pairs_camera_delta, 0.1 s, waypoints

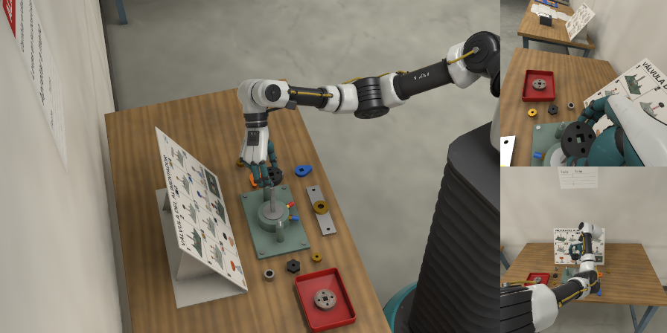R 55 21 1796, 33 70 64, -32 72 -62, 48, tips 14 14 124, 25 77 125, 6 77 125, -10 43 56, -22 41 51. Base. Camera 1562, -5 -67 -74

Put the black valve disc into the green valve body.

position x=+2 y=+21 z=+25 rotation rx=-0.1 ry=+0.8 rz=-0.2 grip=-14 thumb thumb_x=+3 thumb_y=+32 thumb_z=-7 index index_x=-3 index_y=-17 index_z=-3 middle middle_x=+0 middle_y=-16 middle_z=-4 ring ring_x=+0 ring_y=+0 ring_z=+0 little little_x=+0 little_y=+0 little_z=+0 | base forward=+0 left=+1 turn_left=+0.0
